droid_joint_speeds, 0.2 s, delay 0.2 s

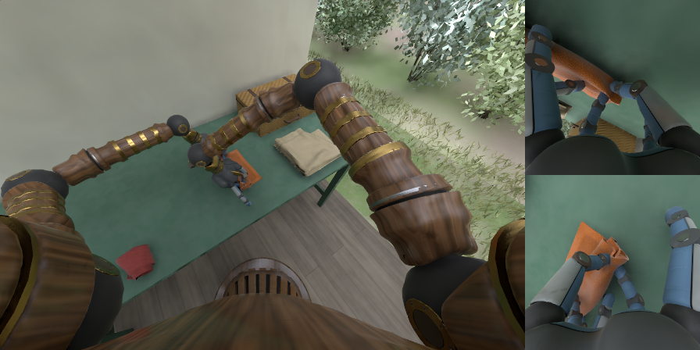R joints -10 96 -124 94 89 -79 -10, 541 113 833, 16 -38 -91, -35 84 -41, 8, tips 0 -15 180, 117 0 176, 1 13 178, -131 0 170. L joints 61 72 -101 102 80 -62 -26, 689 228 832, 15 -38 -91, -36 84 -41, 6, tips 0 8 178, 127 0 172, 1 -18 179, -125 0 173. Torso joints 320. Base. Head 0 56. Camera 107 6 1552, 55 0 -83, 1 -100 0

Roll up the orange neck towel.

[0.50, -0.01, 0.23, 0.25, 0.01, 0.37, -0.21, 1.00, 0.000, 0.000, 0.000, 0.000, 0.000, 0.000, 0.000, 0.000, 0.000, 0.022, 0.000, 0.011, -0.47, 0.26, -0.01, -0.15, -0.01, -0.47, 0.36, 1.00, 0.000, 0.000, 0.000, -0.003, 0.000, 0.005, 0.000, 0.000, 0.000, 0.007, 0.000, 0.001, 0.000, 0.000, 0.000, 0.00, 0.00, 0.00]
